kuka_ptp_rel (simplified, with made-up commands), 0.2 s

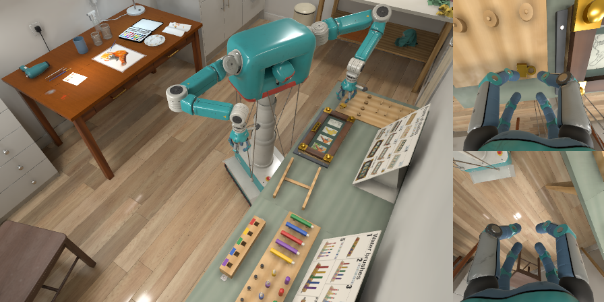R joints 44 86 -39 121 91 -91 99, 367 -393 161, -1 -1 -100, 60 -80 0, 36, tips 0 -25 123, 25 0 123, 0 25 123, -25 0 123. L joints 85 91 -110 140 -104 59 41, 279 344 79, 0 -1 -100, 90 -44 0, 42, tips 0 28 123, 28 0 123, 0 -28 123, -28 0 123. Torso joints 465. Base. Camera 1181 -839 1246, -58 27 -77, 47 88 -4

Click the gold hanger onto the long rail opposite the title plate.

R: PTP_REL {A1 0.02, A2 0.00, A3 0.00, A4 0.04, A5 0.00, A6 -0.02, A7 0.05}
R: GRIP(36.3)
L: PTP_REL {A1 -0.81, A2 2.30, A3 -0.42, A4 -0.36, A5 -0.12, A6 -0.63, A7 -2.78}
L: GRIP(42.0)
